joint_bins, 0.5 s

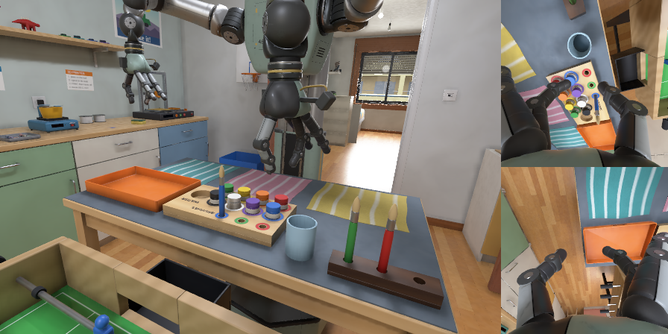R joints 124 56 -132 113 -71 12 44, 479 -339 270, 1 1 -100, -15 99 1, 56, tips 0 -38 145, 23 99 132, 0 36 147, -23 99 132. L joints 99 38 -119 80 -71 12 -63, 587 307 185, -4 2 -100, 96 -26 -5, 41, tips 0 30 145, 23 -102 129, 0 -29 147, -23 -102 129. Torso joints 845. Base. Camera 1013 542 318, -77 -56 -29, -59 80 2

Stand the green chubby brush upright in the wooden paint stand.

128 128 128 128 128 128 128 114 128 128 128 128 128 128 128 128 128 128 128 128 130 153 117 110 130 133 86 83 128 128 128 128 128 128 128 128 128 128 128 128 128 128 128 128
